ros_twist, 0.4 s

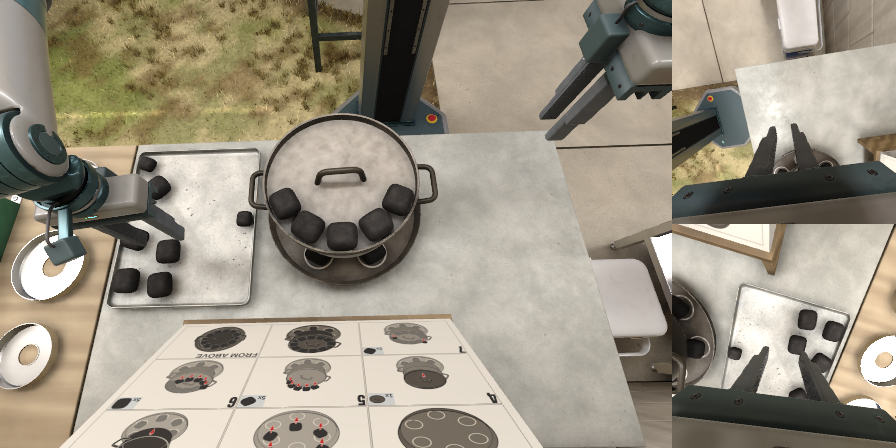R 644 -527 909, -1 1 -100, 12 -99 -1, 55. L 527 115 1026, 0 0 -100, 100 -1 0, 27. Camera 823 -205 1426, -34 -2 -94, 2 100 -3

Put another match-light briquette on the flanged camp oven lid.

right_twist: {linear: {x: 0.005, y: -0.034, z: -0.080}, angular: {x: -0.01, y: -0.02, z: -0.06}}
right_gripper: {position: 0.055}
left_twist: {linear: {x: 0.000, y: 0.000, z: 0.000}, angular: {x: 0.00, y: 0.00, z: 0.00}}
left_gripper: {position: 0.027}
